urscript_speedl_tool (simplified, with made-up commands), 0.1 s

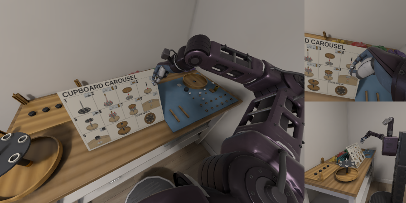R 8 263 364, -48 86 -14, -22 4 98, 7, tips 13 26 104, 13 53 105, 5 38 53, -8 35 47, -18 36 43. Base. Head -26 47. Camera 530, 0 73 68, 100 0 0

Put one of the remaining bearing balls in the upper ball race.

speedl(in_tool([0.245, 0.015, 0.064, 0.17, -0.05, -0.50]), a=5)
rq_move(255)
set_thumb([0.000, 0.000, 0.000])
set_index([0.000, 0.000, 0.000])
set_middle([0.000, 0.000, 0.000])
set_ring([0.000, 0.000, 0.000])
set_little([0.000, 0.000, 0.000])
set_base([0.000, 0.000, 0.00])
set_head([0.00, 0.00])
